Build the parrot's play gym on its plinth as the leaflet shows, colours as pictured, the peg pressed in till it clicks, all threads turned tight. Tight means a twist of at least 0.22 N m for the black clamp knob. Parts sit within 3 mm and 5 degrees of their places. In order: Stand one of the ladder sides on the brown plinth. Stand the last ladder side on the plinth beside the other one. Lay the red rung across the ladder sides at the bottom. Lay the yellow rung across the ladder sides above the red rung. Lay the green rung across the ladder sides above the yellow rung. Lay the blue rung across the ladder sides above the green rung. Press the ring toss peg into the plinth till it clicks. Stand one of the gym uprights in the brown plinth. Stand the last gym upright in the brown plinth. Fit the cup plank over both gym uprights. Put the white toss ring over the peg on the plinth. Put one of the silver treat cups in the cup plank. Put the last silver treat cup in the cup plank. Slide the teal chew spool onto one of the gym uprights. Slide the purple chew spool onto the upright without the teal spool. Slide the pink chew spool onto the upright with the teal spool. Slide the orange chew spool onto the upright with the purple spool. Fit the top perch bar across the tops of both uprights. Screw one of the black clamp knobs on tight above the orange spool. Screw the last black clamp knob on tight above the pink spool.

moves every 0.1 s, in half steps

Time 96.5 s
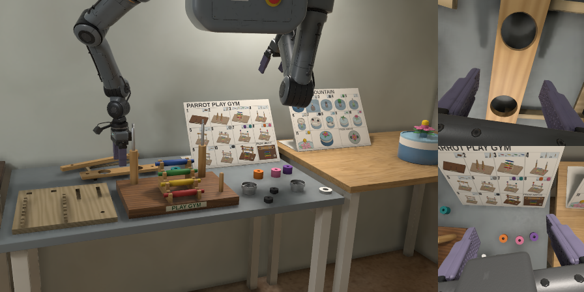C516 R555552696472587541583500556094e565557601 L407643663499600500456500590082e398513620

hold
L499500498
hold
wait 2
L503520501501500497500
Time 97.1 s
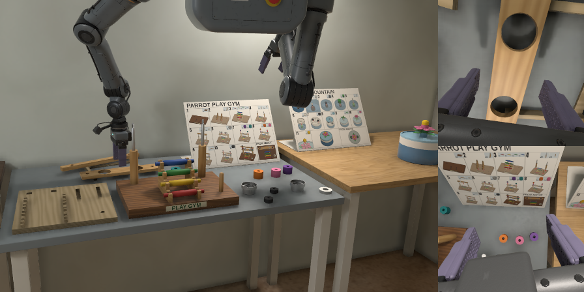C516 R555552696472587541583500556094e565557601 L407643663499600500456500590082e398513620

L503542501
L506550501502500496500
L504542502
L501524502
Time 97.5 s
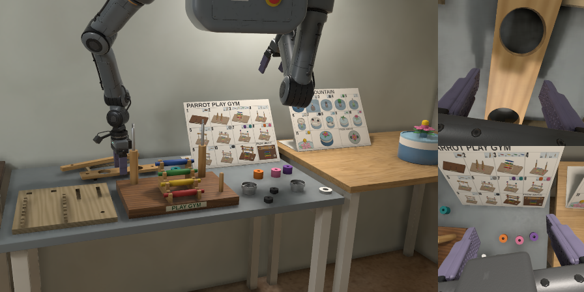C516 R555552696472587541583500556094e565557601 L407653663502600501456500590082e404521621

L501508502
hold
L499500498500500500460
L502500499500500500460
